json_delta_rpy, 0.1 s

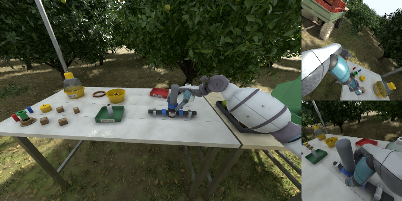R 800 -156 83, -19 63 -75, 96 29 0, 67, tips 21 14 153, 34 101 154, 9 101 154. L 550 590 297, 88 11 -45, 19 -97 14, 119, tips 21 13 152, 30 -130 154, 6 -130 154. Base. Head -1 30. Camera 271 -3 422, 86 -2 -51, -3 -100 0

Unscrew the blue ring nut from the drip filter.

{"right": {"position": {"x": -0.3, "y": 0.1, "z": -0.1}, "rotation": {"roll": 0.1, "pitch": 0.0, "yaw": -7.5}}}
